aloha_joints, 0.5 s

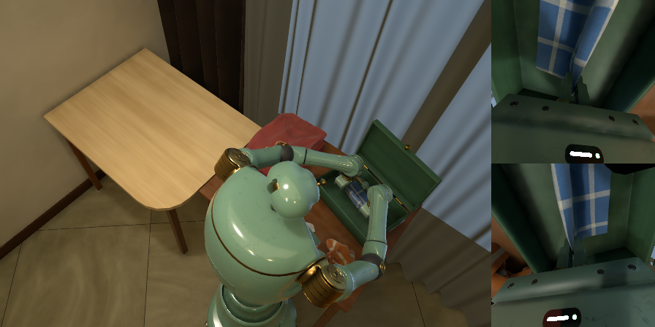R joints 53 8 -52 70 73 -112 -9, 540 -77 73, 11 0 -99, 99 -1 11, 5. L joints 59 11 -63 63 76 -101 -14, 555 88 57, 11 0 -99, -99 0 -11, 7. Torso joints 369. Base. Camera -324 -368 1615, 31 44 -84, 83 -56 2
[1.022, 0.186, -1.104, 1.107, 1.333, -1.758, -0.246, 0.06, 0.921, 0.141, -0.916, 1.215, 1.269, -1.963, -0.164, 0.05, 0.369, 0.000, 0.000, 0.000]

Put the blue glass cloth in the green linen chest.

[1.004, 0.163, -1.105, 1.045, 1.370, -1.774, -0.270, 0.04, 0.886, 0.127, -0.925, 1.148, 1.269, -1.924, -0.206, 0.00, 0.369, 0.000, 0.000, 0.000]
